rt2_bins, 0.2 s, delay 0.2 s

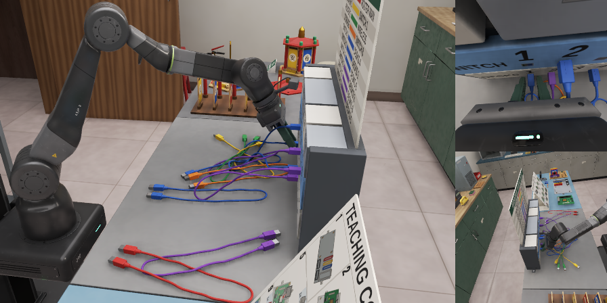R 727 174 69, 54 0 -84, 0 -100 0, 23. Base. Camera 699 -854 591, -13 87 -48, 99 14 0

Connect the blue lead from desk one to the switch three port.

0 124 127 134 128 128 128 202 128 128 128
